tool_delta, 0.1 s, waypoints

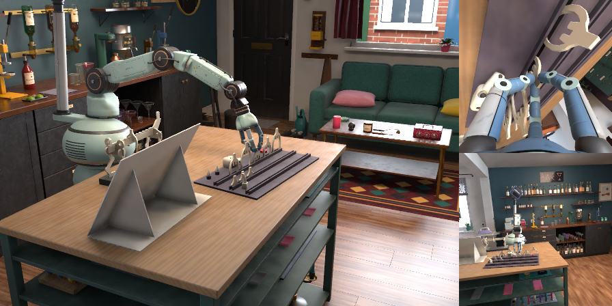R 104 609 1867, 32 92 -21, 76 -39 -52, 9, tips 0 -10 146, 13 6 147, -12 6 147. Base. Camera 683, 0 32 95, 100 0 0

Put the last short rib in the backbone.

R500500500500499500491t500500501i491499496m507499496 B500500500
